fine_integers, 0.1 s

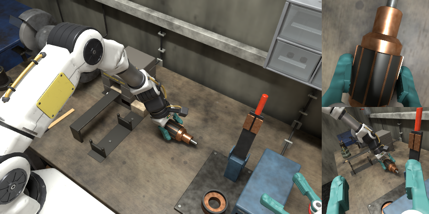R 372 -238 302, 41 91 -7, 91 -41 -3, 72. L 547 118 39, 20 -38 -90, -97 5 -23, 53. Camera 37 -188 813, 55 38 -75, 58 -82 0
37216,-23837,30201,-15855,-9913,-14497,7200,54654,11805,3926,19944,-21893,6453,5348

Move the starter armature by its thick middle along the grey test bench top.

37099,-23878,30245,-15843,-9930,-14521,7200,52120,11733,6200,19925,-21972,6871,4300
